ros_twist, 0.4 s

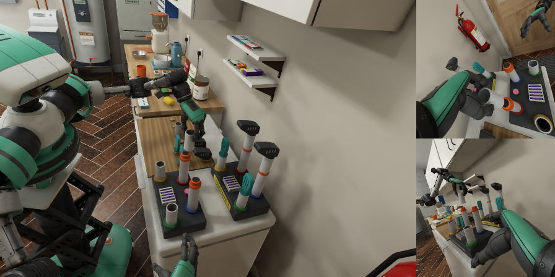R 516 -286 178, -35 82 -45, 71 55 45, 96, tips 15 -12 123, 21 106 124, 4 106 125, -13 107 122, -28 104 102. L 534 101 321, -1 0 -100, -80 60 1, 33, tips 15 -21 124, 24 -70 126, 6 -69 125, -10 -43 56, -22 -42 51. Base. Camera 551 -627 857, 6 80 -60, 99 2 12

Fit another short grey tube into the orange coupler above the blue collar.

right_twist: {linear: {x: 0.000, y: 0.000, z: 0.000}, angular: {x: 0.00, y: 0.00, z: 0.00}}
right_gripper: {position: 0.096}
right_thumb: {thumb_x: 0.000, thumb_y: 0.000, thumb_z: 0.000}
right_index: {index_x: 0.000, index_y: 0.000, index_z: 0.000}
right_middle: {middle_x: 0.000, middle_y: 0.000, middle_z: 0.000}
right_ring: {ring_x: 0.000, ring_y: 0.000, ring_z: 0.000}
right_little: {little_x: 0.000, little_y: 0.000, little_z: 0.000}
left_twist: {linear: {x: 0.066, y: -0.263, z: -0.002}, angular: {x: 0.00, y: -0.01, z: -0.12}}
left_gripper: {position: 0.018}
left_thumb: {thumb_x: 0.000, thumb_y: 0.007, thumb_z: 0.003}
left_index: {index_x: 0.001, index_y: -0.002, index_z: 0.000}
left_middle: {middle_x: 0.000, middle_y: -0.002, middle_z: 0.002}
left_ring: {ring_x: 0.000, ring_y: 0.000, ring_z: 0.000}
left_little: {little_x: 0.000, little_y: 0.000, little_z: 0.000}
cmd_vel: {linear: {x: 0.000, y: 0.000}, angular: {z: 0.000}}
